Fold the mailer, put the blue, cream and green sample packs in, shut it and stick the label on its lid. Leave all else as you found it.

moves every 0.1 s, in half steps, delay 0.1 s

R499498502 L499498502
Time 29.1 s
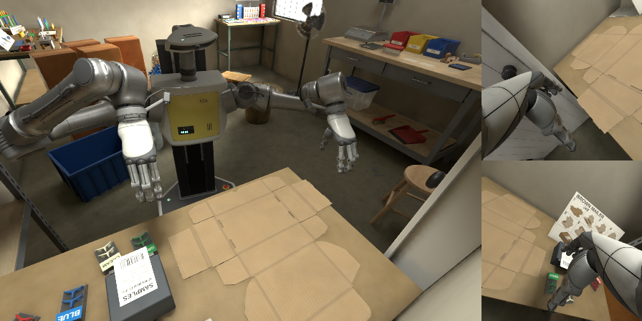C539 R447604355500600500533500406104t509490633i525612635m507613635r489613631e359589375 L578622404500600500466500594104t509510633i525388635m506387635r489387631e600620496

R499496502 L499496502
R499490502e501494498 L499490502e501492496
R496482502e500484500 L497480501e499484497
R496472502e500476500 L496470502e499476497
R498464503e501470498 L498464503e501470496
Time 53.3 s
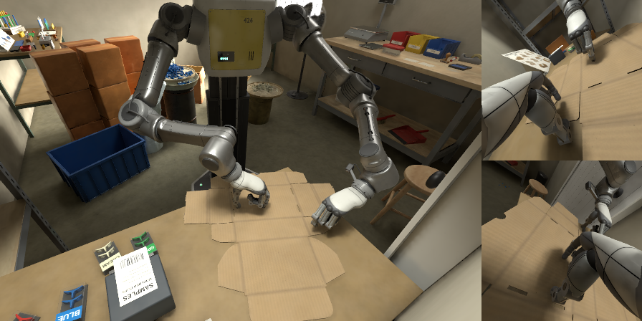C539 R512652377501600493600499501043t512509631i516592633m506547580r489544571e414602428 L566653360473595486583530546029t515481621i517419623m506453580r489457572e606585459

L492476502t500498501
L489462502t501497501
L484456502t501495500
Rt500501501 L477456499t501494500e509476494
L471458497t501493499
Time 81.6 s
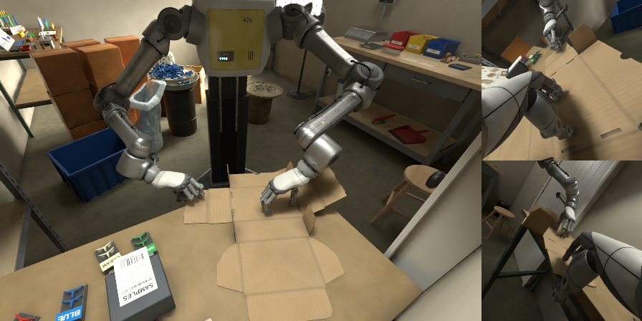C539 R464657386546588490586453480027t515520622i517581623m507547580r489544572e373608465 L535652379501600493598501522066t512489634i525405635m506408635r489407631e607574453

R520448499501500510500
R520430494501500513500
R532420495503500514500t500501500
R544418495505500515500
R555424496503500517500t500502500
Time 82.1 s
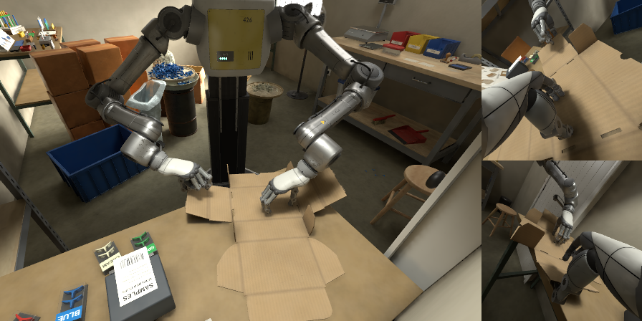C539 R471640385537593492590463479028t515519622i517581623m507547580r489544572e372599455 L535652379501600493598501522066t512489634i525405635m506408635r489407631e607574453

R566432498503500517500
R577444500503500517500
R584454500503500517500
R588466500503500517500t500502499
R578476501503500514500t500503499
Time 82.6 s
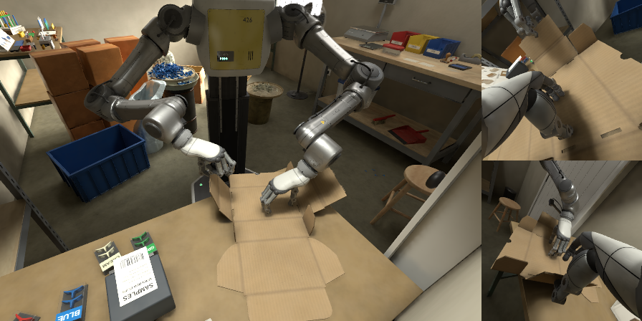C539 R490625384521598495595478478028t515520622i517581623m507547580r489544572e387597437 L535652379501600493598501522066t512489634i525405635m506408635r489407631e607574453

R509488497502500508500
R434496491
R398494488
R402488489
R443490492t500500501
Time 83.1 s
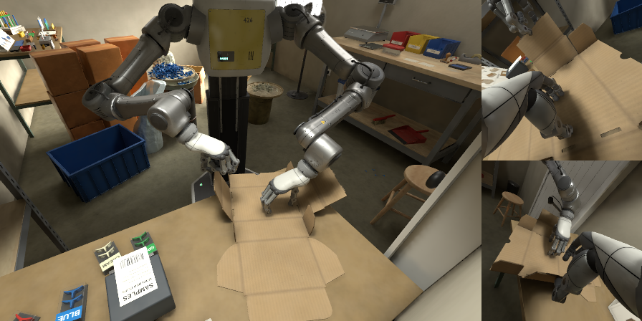C539 R481622382516599496596483478026t515522622i517581623m507547580r489544572e377590440 L535652379501600493598501522066t512489634i525405635m506408635r489407631e607574453

R483496496t500499500
hold
Rt500499500
hold
Rt499497503i500504504m500500504r500500501
Rt497489509i502514510m499502521r500498514
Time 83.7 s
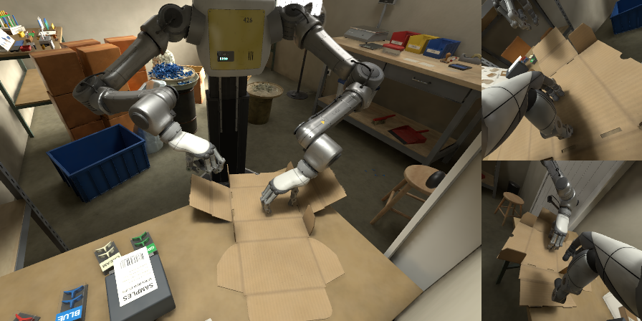C539 R476621381516599497596483478027t515521622i516581623m507547580r489544572e376589440 L535652379501600493598501522066t512489634i525405635m506408635r489407631e607574453

Rt495478511i503524511m499523544r499509540
Rt495475508i507524507m500558548r497549557
Rt497480502i506513502m501561531r499567543
Ri505506499r501551519
Rm501517500r501524500
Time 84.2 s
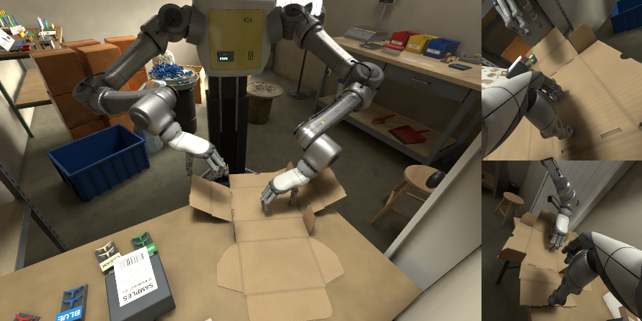C539 R476621381516599497596484478097t509492634i523609636m506603635r487596633e376589440 L535652379501600493598501522066t512489634i525405635m506408635r489407631e607574453

Rr501511498
R502500504498502499500t501504500i501504499m500497500r500502499
R510500521500514493500t501507501i500500499m500492500r500496500
R520498539500528488500t502510500i500496499m500489500r500490500e498552547
R523498549500534486500t502510500i500491499m500489500r500489500
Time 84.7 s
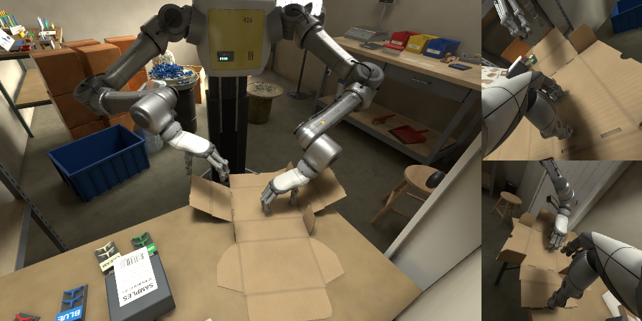C539 R478621384519598495593480471095t510496634i525608636m507606635r489606632e375594445 L535652379501600493598501522066t512489634i525405635m506408635r489407631e607574453

R524500551498534484500t502510500i500491499m500489500r500489500
R525498550498534484500t502510500i500490500m500489500r500489500
R525498550499534483500t502511500i500490500m500489500r500489500
R525500550499534483500t502511500i500489500m500489500r500489500
R526502551498534484500t502511500i500489500m500490500r500495500
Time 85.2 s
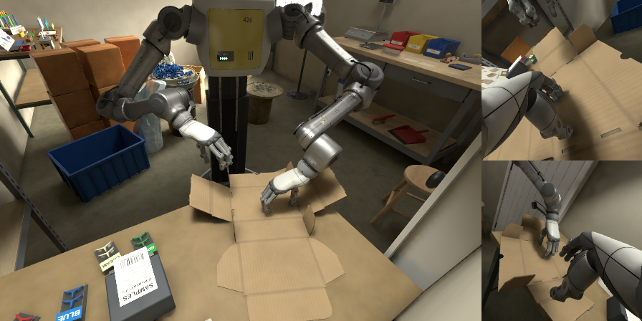C539 R484620397531594486575467443062t512512634i525592635m507589635r489588632e383615465 L535652379501600493598501522066t512489634i525405635m506408635r489407631e607574453

R529504550500534486500t500503500i500495500m500495500r500495500
R531504547500534486500t500502500i500495500m500497500r500497500
R535508545498534484500t500502500i500496500
R541516546498534484500t500510499i500494500m500497500
R549522542498534484500t500499500i501500500m500499500
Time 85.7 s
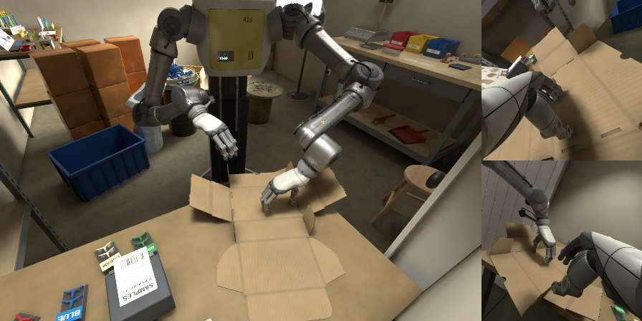C539 R493621409539588474547457423045t514520634i525581635m507581635r489581632e406635493 L535652379501600493598501522066t512489634i525405635m506408635r489407631e607574453

R557530537497536486500t500499500i501500500e610530613
R564540534497536486500t500497501i500501500e587514593
R567550532497532486500e562504569
R554570523498522489500e519498536
R535586516499514494500e485496509
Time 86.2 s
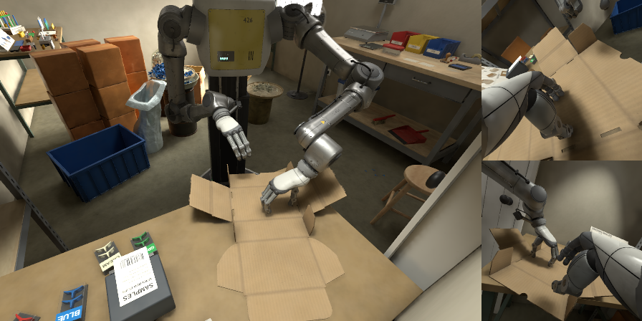C539 R509632418540582460515451414043t514521634i525581635m507580635r489581632e426638515 L535652379501600493598501522066t512488634i525405635m506408635r489407631e606574453

R514560507499506497500e481498497
R503522502e491500496
hold
hold
R499532497e477500480
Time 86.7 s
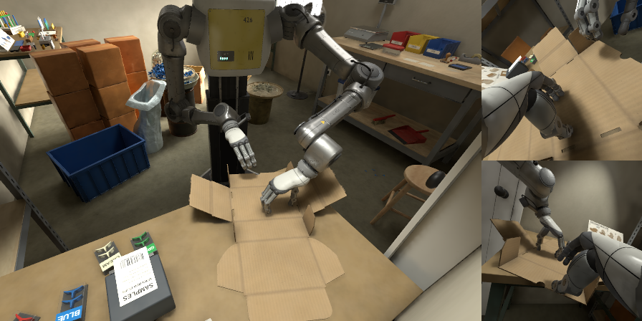C539 R512642419540581457510450414043t514521634i525581635m507580635r489581632e423638515 L535652379501600493598501522066t512488634i525405635m506408635r489407631e606574453

R500560493e460498459
R501556484e467498452
R502538475e485500461
R505518467
R505502463t500501500i500499500m500499500r500499500
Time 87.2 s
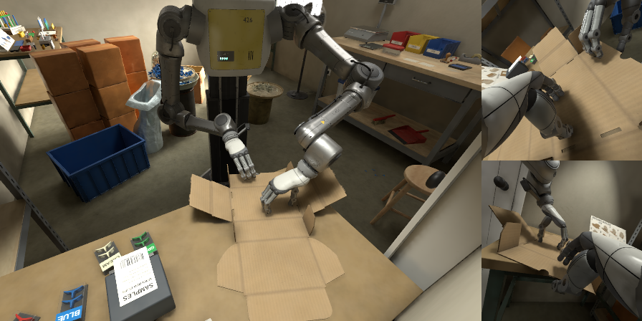C539 R512654414540581457510450414043t514521634i525581635m507580635r489581632e417638505 L535652379501600493598501522066t512488634i525405635m506408635r489407631e607574453

R504488472504500501500t500504499r500496500
R503478485512500500500t501512498i500496499m500498499r500494500
R501474491518500502500t502524495i499490498m500495499
R501472491519500503500t503527494i499489498m500495499
R502470489519500503500t503532491i499488497m500494498
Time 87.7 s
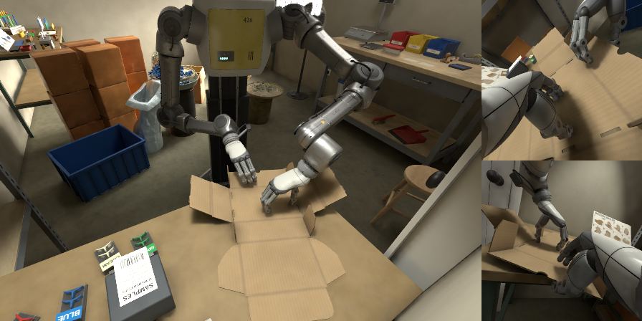C539 R512650409539585466511459410033t515526633i524573634m507576634r489575632e419638496 L535652379501600493598501522066t512489634i524405635m506408635r489407631e607574453

R503472488521500504500t502523494
R504476483521500504500t500517495e516494443
R502476482521500504500t499510496i500500501m500499500
R503478481521498504500t499510496i500500501
R504480479522498503500t499508497
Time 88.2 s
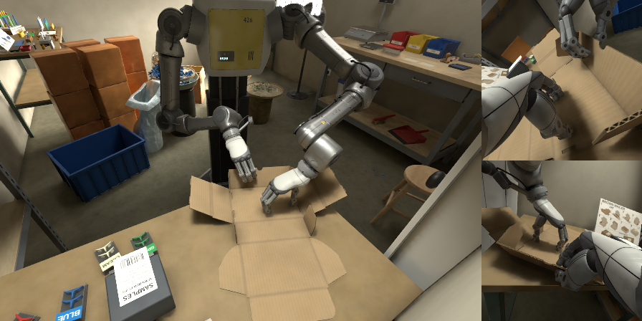C539 R513645406537591483512477403009t518543630i524565632m507571633r489575632e423637483 L535652379501600493598501522066t512489634i524405635m506408635r489407631e607574453

R503482478521500502500t499510496i500499499e517488444
R502484479518500502500t499509496e510486442
R500488481517500504500t499510495e512486448
R501490484515500503500t499508496i500501500e516488460
R501492491511500502500t499509496
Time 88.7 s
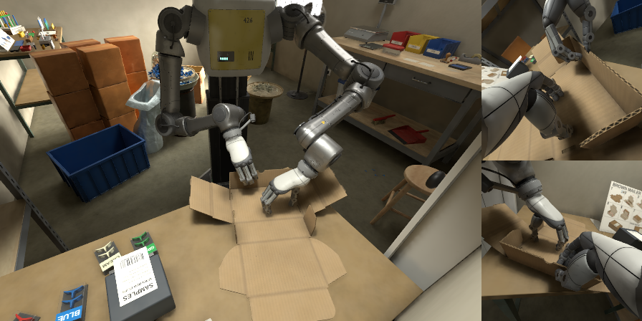C539 R513642402535594500512495401007t518544629i524564631m507571633r489575632e426634471 L535652379501600493598501522066t512489634i524405635m506408635r489407631e607574453

R499492497506500502500t499511495i500499500m500499500
Rt501518493i499490498m499492499r500499500
Rt501518493m499491499r500496500
Rt501517493i499491498m500492499r500492500
Rt501518492i499490497m500495499r500491500
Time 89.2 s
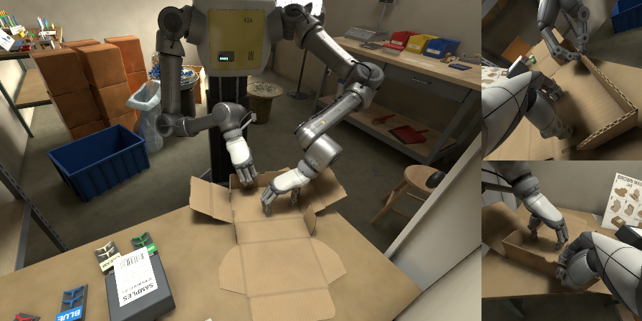C539 R513642401534594504512500401000t519548629i523562632m506564632r489573632e427633470 L535652379501600493598501522066t512489634i524405635m506408635r489407631e607574453

Rt501519491i499489496m500495499r500492500
Rt501520491i499488496
Rt501521490m500495499r500497500
R501502498t502521490i499487496m500495499r500498500
R501506498t502522489i499487495m500494499r500497500
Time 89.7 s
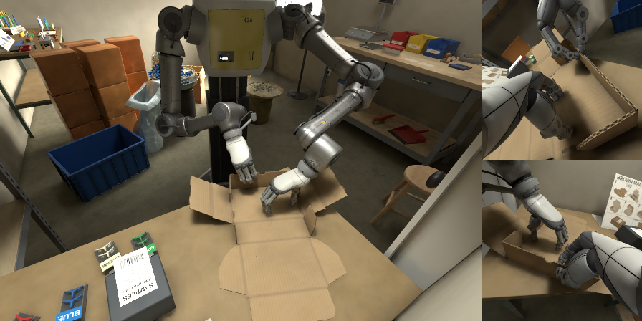C539 R513641401534594504512499401000t518547630i523561633m506562633r489563632e427633470 L535652379501600493598501522066t512489634i524405635m506408635r489407631e607574453

R501510496502500501500t502523489i499487495
R501514496t502523488r500494498
R501516496t502524488r500495498
Rt502523489r500496498
Rt502523489m500495498r500496498
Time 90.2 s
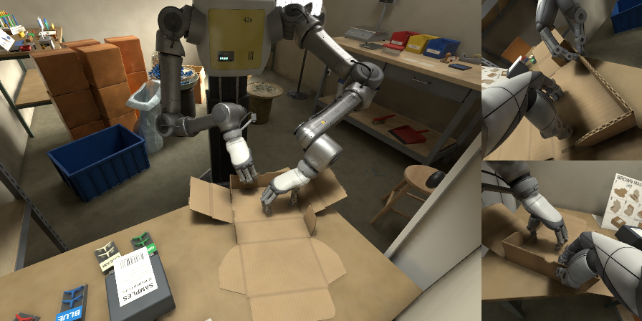C539 R513642400535594504512499401000t518547630i523560633m506561633r489561632e427633469 L535652379501600492598501522066t512489634i524405635m506408635r489407631e606574453

Rt502523489
Rt502523489r500495498
Rt502523489 L504492505
Rt502523489 L507452504
Rt502523489 L517416492499502502500t501489499i500507500m500505499r500507500
Rt502523489 L534410484500506500500t502472496i499515500m500509499e521446497
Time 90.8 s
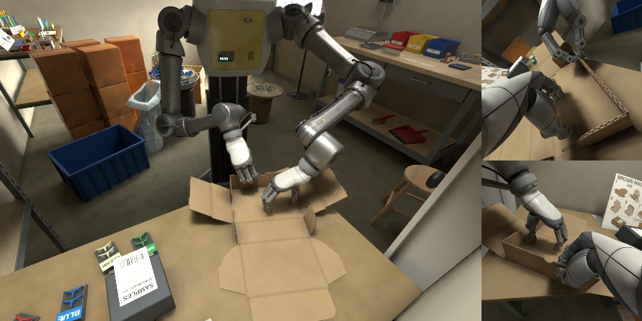C539 R513642400535594504513499401000t518547631i523560633m506560633r488560631e427633469 L536645379501600493598501522065t512489634i525407635m506408635r489407631e610569454

Rt502523489 L550422475500506500500t500499500i500503500m500502500r500502500e515450495
Rt502523489 L561434466498508499500t499505501i500501500m500502501r500501500
Rt502523489 L561464454t499508502i501501500m500504501r500504500
Rt502523489 L557508442500504500500t501496500i500507500m500509500r500509500
Rt502523489 L540524450t501491500i500510500m500511500r500511500
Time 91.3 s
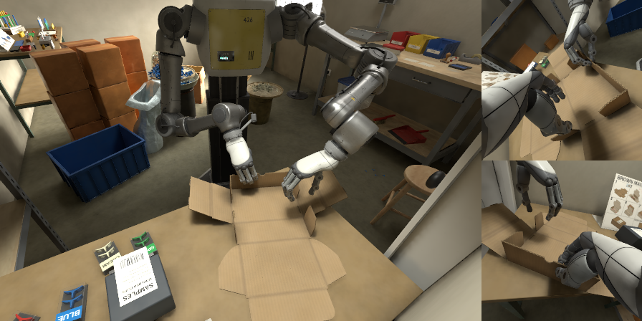C539 R513642400535594503512499401000t518547631i523560633m506561633r488560631e427633469 L551630369501600491599501516048t513481634i525416635m506416635r489415631e609562451

Rt502523489 L518516476t501494500i500511500m500510500r500511500
Rt502523489 L503502495t501483497i499508499m500504499r500505500
Rt502523489 Lt500501500i500499500m500501500r500501500
Rt502523489 Lt500501500i500500501m500502500r500502500
Rt502523489 Lt499499500i500502500m500501500
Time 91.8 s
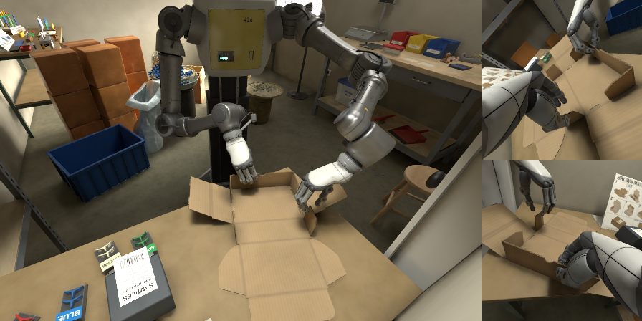C539 R513642400535594504512499401000t518547631i523560633m506561633r488560631e427633469 L555633364500600491599501515027t515469633i524426635m506426635r489425632e607564449

Rt502523489 Lt502479494i499513497m500506498
Rt502523489 L500500500t500499501i500501500m500501500
Rt502523489 L501500498t500495499i500504499m500503500
Rt502523489 Lt498511503i501494502m500498501
Rt502523489
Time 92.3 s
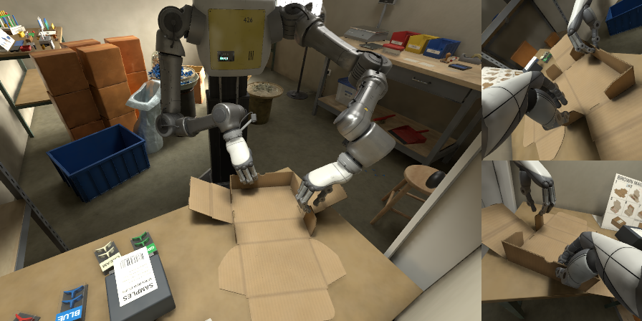C539 R513642400535594504513499401000t518547631i523560633m506560633r488560631e427633469 L555633364501600491599501515016t516463633i524432634m506430635r489428631e607564449

Rt502523489 L497500501
Rt502523489 L497502501t500501500i500501500m500501500r500502500
Rt502523489 L499516497t500497499i500503499m500501500
Rt502523489 L501530496t501491498i499506498m500502499
Rt502523489 L501536496501498498500t500501500i500501500m500499500
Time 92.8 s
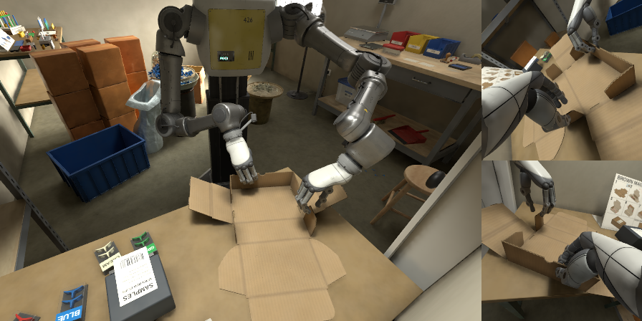C539 R513642400535594504512499401000t518547631i523560633m506561633r488560631e427633469 L555635363501600491599501515021t516468633i525431635m506430635r489429631e605566449

Rt502523489 L502536494t500496500i500502500m500501500
Rt502523489 L501536496t500491498i500505499m500503500
Rt502523489 L501532496t501484495i499509497m500505498
Rt502523489 L499518497t499506502i500497501m500500501
Rt502523489 L500506500t498511503m500498501
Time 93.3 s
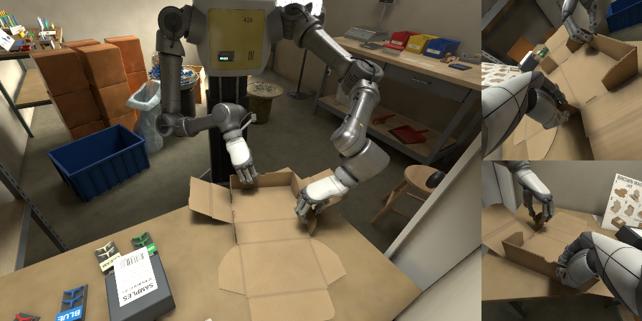C539 R513642400535594504513499401000t518547631i523560633m506560633r488560631e427633469 L555645362501600492599500516003t518455631i524438633m506433634r489430631e601570448

Rt502523489 Lt497514503i501492502
Rt502523489 Lt500501500i500500501m500501500r500502500
Rt502523489 Lt501495500i500505500m500505500r500505500
Rt502523489 Lt501495500r500505500
Rt502523489 Lt501496500i500506499m500505500r500505500
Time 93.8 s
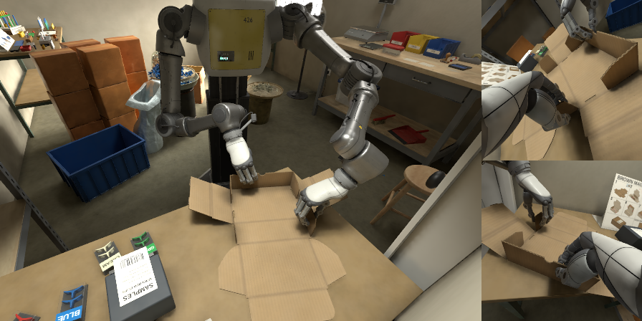C539 R513642400535594504513499401000t518547631i523560633m506561633r488560631e427633469 L556645362501600492599500516014t516464634i525434636m506434635r489433631e601571448

Rt502523489 Lt501496500i500505500m500505500r500505500
Rt502523489 Li500505500m500505500r499505500
Rt502523489 Lt500497500i500504500m500505500r499505500
Rt502523489 Lt501497500i500505500m500505500r500506500
Rt502523489 Lt501496500i500504500m500505500
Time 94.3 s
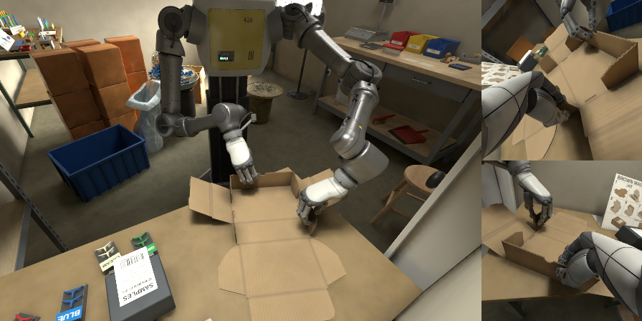C539 R513642400535594504513499401000t518547631i523560633m506561633r488560631e427633469 L556645362501600492599500516002t517460634i525441635m506441635r488441632e601571448

Rt502523489 Lt500496499i500502499m500501499r500505500
Rt502523489 Lt501485494i498506496m500503497
Rt502523489 Lt503475489i497511494m500505496r500504498
Rt502523489 Lt503472487i497513494m500507496r500506497
Rt502523489 Lt503474488
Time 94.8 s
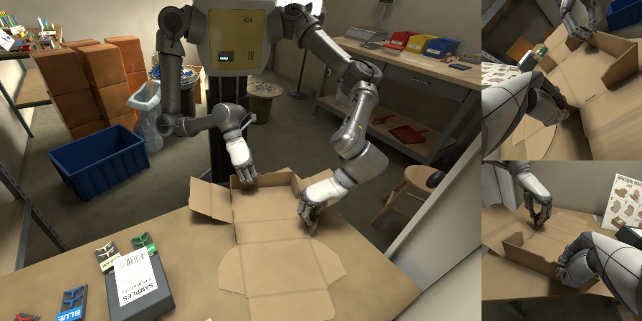C539 R513642400535594504513499401000t518547631i523560633m506560633r488560631e427633469 L556645362501600492599500516000t517458634i524444634m507443634r488443632e601571448

Rt502523489 L499498502497498501500t503474489m499507497
Rt502523489 L497496508485498497500t502475488e530494520
Rt502523489 L499494516473498497500t502474488e552494537
Rt502523489 L498494521467500495500t502474489r501507497
Rt502523489 L496496521466500494500t502475489
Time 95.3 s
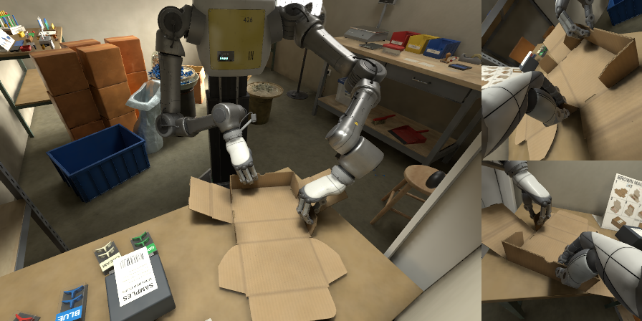C539 R513642400535594504513499401000t518547631i523560633m506561633r488560631e427633469 L555644363503597478599500517000t517458634i523444634m506443635r488443632e610570455

Rt502523489 L495498523466498494500t502475489
Rt502523489 L495498523466498494500t502475489
Rt502523489 L492500523467498493500t502475489
Rt502523489 L489504524468498491500t502474489
Rt502523489 L488506526466496490500t502474489i499512495
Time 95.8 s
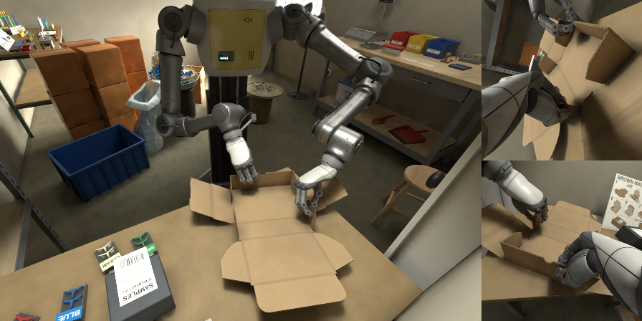C539 R513642400535594504513499401000t518547631i523559633m507561633r488561631e427633469 L555644367510586449598499518000t517458634i523444634m506443635r489444632e620576467

Rt502523489 L489510528468496491500t502474488m500506497
Rt502523489 L490514529473494490500t502474488
Rt502523489 L489520528479492491500t502474488i497511495
Rt502523489 L489524528484492492500t503474488i497513494r500505498
Rt502523489 L491528528486494493500t503474488
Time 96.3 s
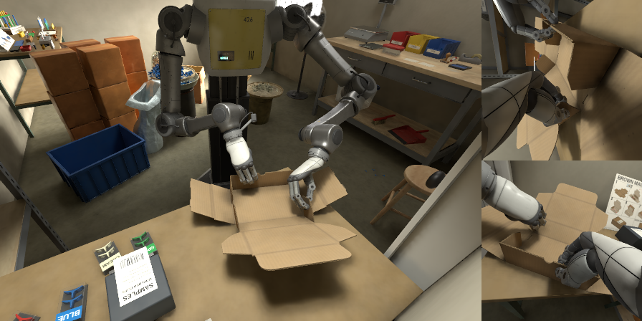C539 R513642400535594504513499401000t518547631i523560633m507561633r488561631e427633469 L553644372519569430597495523000t517458634i524445634m506444634r489444632e617597483

Rt502523489 L494532527484494495500t503474488
Rt502523489 L495534526488496497500t503474488
Rt502523489 L498532518489498498500t503474488i496512494
Rt502523489 L499526509491498499500t503474488
Rt502523489 L500526507494498498500t503474488
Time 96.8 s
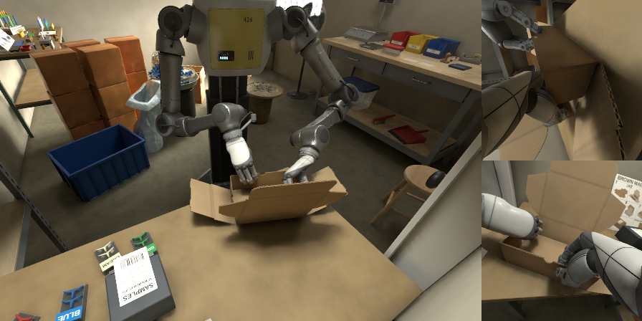C539 R513642400535594504513499401000t518547631i523560633m507561633r488561631e427633469 L551648377524558422597495526000t517458633i524444635m506445634r488445631e612609494

Rt502523489 L501526506494498498500t503474489i498513494
Rt502523489 L502522504496498499500t503474489
Rt502523489 Lt503475489
Rt502523489 Lt503475489
Rt502523489 Lt502474489
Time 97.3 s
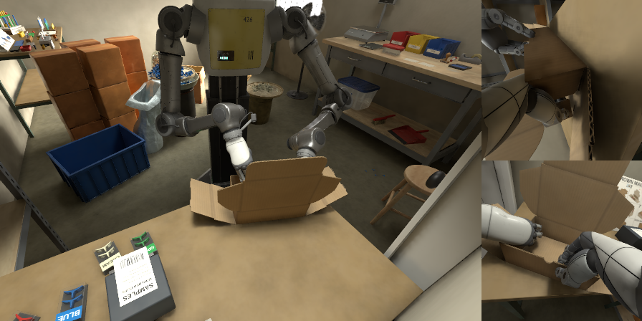C539 R513642400535594504513499401000t518547631i523560633m507561633r488561631e427633469 L551649378524554419596496526000t517458633i524444635m506444634r488445631e609612497

Rt502523489 Lt502474489
Rt502523489 L503516499503500499500t502474489
Rt502523489 L504520501504500501500t502474489
Rt502523489 L503522502t502474489
Rt502523489 L503522502504498501500t503474489
Rt502523489 Lt503474489
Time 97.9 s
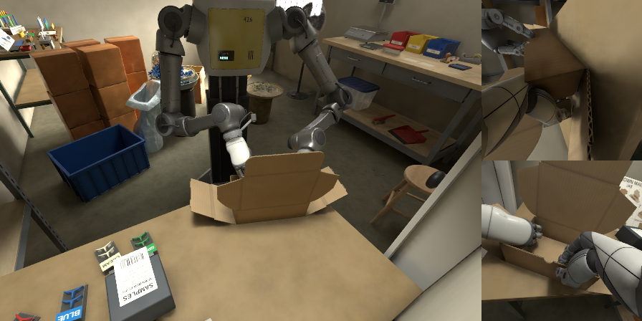C539 R513642400535594504513499401000t518547631i523560633m507561633r488561631e427633469 L551650379524556421596495526000t517458634i524444635m506445634r488446631e610611496

Rt502523489 Lt503474489
Rt502523489 Lt503474489
Rt502523489 Lt503474489
R500514500t501517492i499491496m500496498r500496498 Lt503474489
R500508500t500506498i500497499m500499500r500499500 Lt503474489
R499502502t500499500i500501500m500501500r500501500 Lt503474489
Lt503474489
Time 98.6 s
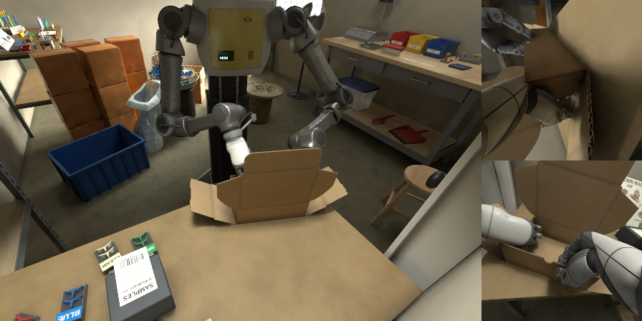C539 R513641400534594504513499401000t518546631i523560633m507561634r488562632e427633469 L551650379524557421596495526000t517458634i524444635m506445634r488446631e610611495

R499496502t500499500i500501500m500501500r500501500 Lt503474489
R498464506500500500500m500501500r500501500 Lt503474489
R494432506498496499500t500498500i500503500m500503500r500503500 Lt503474489
R477434499492486502500t498491501i500508500m500508500r500506499 Lt503474489
R461452491488474504500t498488502i501510501m500508501r500510499 Lt503474489
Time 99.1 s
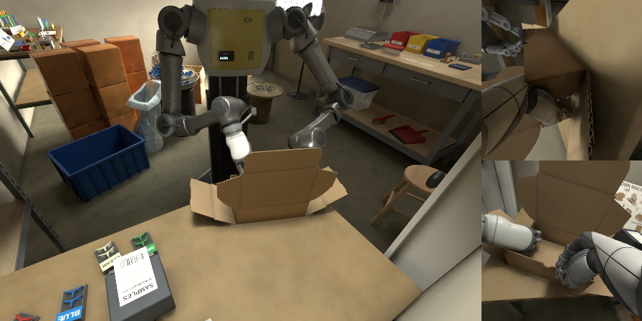C539 R512632401535594504515498401004t518544631i523563633m507565634r488565632e426631465 L551650379524557421596495526000t517458634i524444635m506444634r488446631e611611496

R453470481486468503500t498489502r500507500e425476465 Lt503474488
R449482479484468502500t499493502i501502501 Lt503474488
R449486479483468503500t499496501i501500501 Lt503474489
R451486480483466503500 Lt503474489
R451486480484466502500 Lt503475489
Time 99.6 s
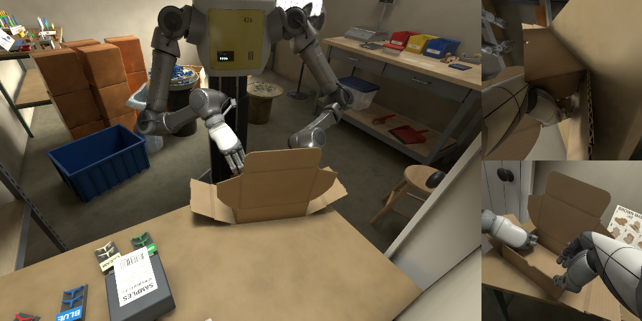C539 R499625396530595499543485411025t515530634i525572635m507572635r488573632e405624458 L551650379524557421596495526000t517457634i524444635m506444634r488446631e611611496

R451488480484468502500t500499500 Lt503474488
R451488480483468503500 Lt503474489
R451486480483468503500 Lt503474489
R449486479484468502500 Lt503474489
R449490479486466500500 Lt503474488
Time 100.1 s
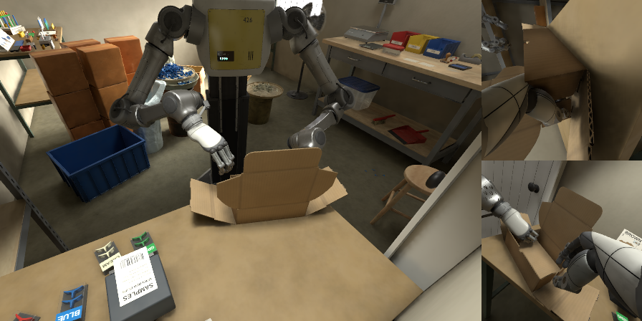C539 R485621390528596493569475432026t515529634i525572635m507572635r488573632e383610456 L551650379524557421596495526000t517457634i524444635m506444634r488446631e611611496

R449494476484466499500 Lt503474488
R445498474485466497500 Lt503474488
R440504471487466494500 Lt503475489
R437512468488468492500 Lt503475489
R433522463490468489500e463440495 Lt503475489
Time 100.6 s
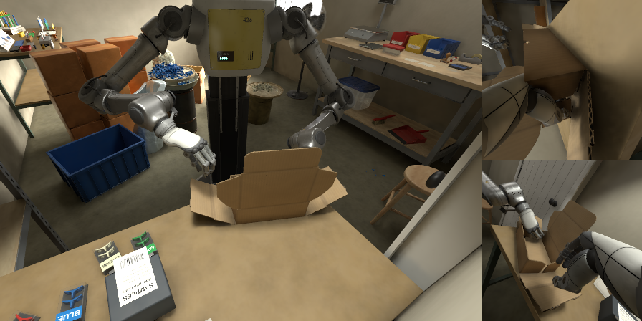C539 R470621383533594489586465462026t515529634i525572635m507572635r488573632e365590454 L551650379524557421596495526000t517457634i524444635m506444634r488446631e611611496

R431530460494470484500e487474494 Lt503475489
R434538459496470481500 Lt503475489
R441548462497470479500 Lt503475489
R463568469496472476500 Lt503475489
R485584478498478477500 Lt503475489
